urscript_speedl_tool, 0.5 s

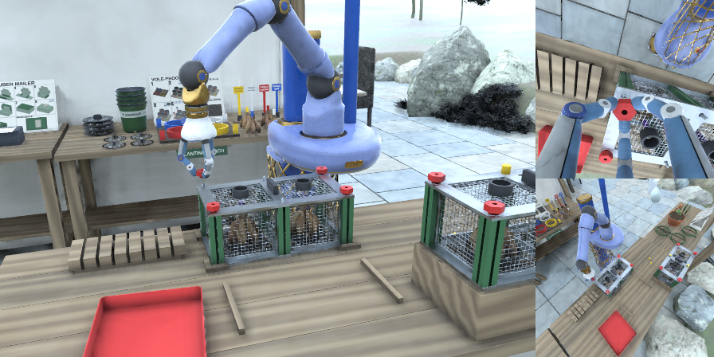R -186 393 1209, 1 100 1, 100 -1 2, 23, tips 0 -19 145, 16 10 145, -17 10 145. Base. Camera 584, -1 33 94, 100 3 0

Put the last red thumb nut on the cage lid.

speedl(in_tool([-0.003, 0.000, 0.042, 0.04, -0.05, 0.00]), a=5)
rq_move(241)
set_thumb([0.000, 0.000, 0.000])
set_index([-0.002, 0.003, -0.001])
set_middle([0.000, 0.000, 0.000])
set_base([0.000, 0.000, 0.000])
